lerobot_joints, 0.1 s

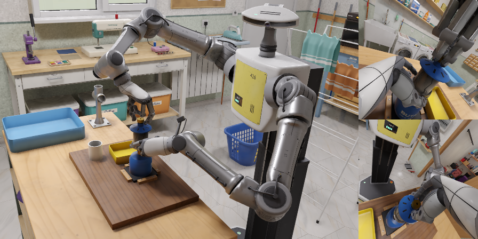R joints 110 42 -117 80 -17 71 72, 568 -28 267, 0 -2 -100, -71 70 -1, 34, tips 14 25 134, 26 75 135, 7 76 135, -11 43 71. L joints 34 42 -37 119 -145 45 -85, 565 -17 163, 10 -88 -46, -99 -11 -1, 42, tips 12 -11 134, 17 -90 136, 7 -49 67, -11 -47 60. Torso joints 789. Base. Camera 919 1141 818, -36 -84 -41, -92 38 4
{"right_j1.pos": 110.1, "right_j2.pos": 42.1, "right_j3.pos": -117.4, "right_j4.pos": 79.7, "right_j5.pos": -16.7, "right_j6.pos": 70.5, "right_j7.pos": 72.2, "right_grip.pos": 33, "right_thumb_x.pos": 14.5, "right_thumb_y.pos": 25.4, "right_thumb_z.pos": 133.8, "right_index_x.pos": 26.0, "right_index_y.pos": 75.3, "right_index_z.pos": 135.3, "right_middle_x.pos": 6.9, "right_middle_y.pos": 75.7, "right_middle_z.pos": 135.0, "right_ring_x.pos": -11.0, "right_ring_y.pos": 43.4, "right_ring_z.pos": 71.1, "left_j1.pos": 33.5, "left_j2.pos": 41.6, "left_j3.pos": -37.0, "left_j4.pos": 118.5, "left_j5.pos": -145.1, "left_j6.pos": 44.5, "left_j7.pos": -84.9, "left_grip.pos": 41, "left_thumb_x.pos": 12.1, "left_thumb_y.pos": -11.1, "left_thumb_z.pos": 134.0, "left_index_x.pos": 17.0, "left_index_y.pos": -90.0, "left_index_z.pos": 135.5, "left_middle_x.pos": 6.6, "left_middle_y.pos": -49.1, "left_middle_z.pos": 67.4, "left_ring_x.pos": -10.7, "left_ring_y.pos": -46.9, "left_ring_z.pos": 59.8, "t1.pos": 788.6, "forward.pos": 0.0, "left.pos": 0.0, "turn_left.pos": 0.0}

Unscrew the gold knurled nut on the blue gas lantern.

{"right_j1.pos": 112.6, "right_j2.pos": 48.4, "right_j3.pos": -120.9, "right_j4.pos": 90.6, "right_j5.pos": -12.9, "right_j6.pos": 51.7, "right_j7.pos": 87.6, "right_grip.pos": 33, "right_thumb_x.pos": 13.9, "right_thumb_y.pos": 24.9, "right_thumb_z.pos": 133.9, "right_index_x.pos": 26.0, "right_index_y.pos": 75.3, "right_index_z.pos": 135.3, "right_middle_x.pos": 6.4, "right_middle_y.pos": 75.9, "right_middle_z.pos": 135.0, "right_ring_x.pos": -11.0, "right_ring_y.pos": 43.7, "right_ring_z.pos": 70.5, "left_j1.pos": 33.7, "left_j2.pos": 41.6, "left_j3.pos": -37.1, "left_j4.pos": 118.3, "left_j5.pos": -144.8, "left_j6.pos": 44.6, "left_j7.pos": -84.9, "left_grip.pos": 26, "left_thumb_x.pos": 16.1, "left_thumb_y.pos": -25.1, "left_thumb_z.pos": 133.0, "left_index_x.pos": 16.8, "left_index_y.pos": -76.3, "left_index_z.pos": 134.5, "left_middle_x.pos": 6.6, "left_middle_y.pos": -48.6, "left_middle_z.pos": 67.8, "left_ring_x.pos": -10.7, "left_ring_y.pos": -46.4, "left_ring_z.pos": 60.2, "t1.pos": 788.8, "forward.pos": 0.0, "left.pos": 0.1, "turn_left.pos": 0.0}
